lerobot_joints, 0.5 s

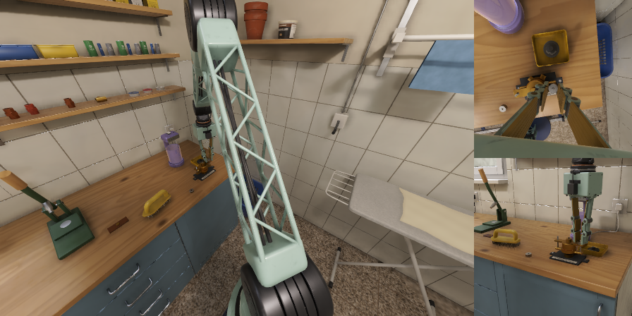R joints 30 41 97 0 42 168, 727 -407 101, 0 0 -100, -31 -95 0, 25. Torso joints 147. Base. Camera 35 142 713, 51 -63 -58, -78 -63 0
{"j1.pos": 30.3, "j2.pos": 40.8, "j3.pos": 97.1, "j4.pos": 0.1, "j5.pos": 42.1, "j6.pos": 167.5, "grip.pos": 14, "t1.pos": 147.4, "forward.pos": 0.0, "left.pos": 0.0, "turn_left.pos": 0.0}

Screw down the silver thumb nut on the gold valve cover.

{"j1.pos": 30.3, "j2.pos": 40.8, "j3.pos": 97.1, "j4.pos": 0.1, "j5.pos": 42.1, "j6.pos": 167.5, "grip.pos": 19, "t1.pos": 147.4, "forward.pos": 0.0, "left.pos": 0.0, "turn_left.pos": 0.0}
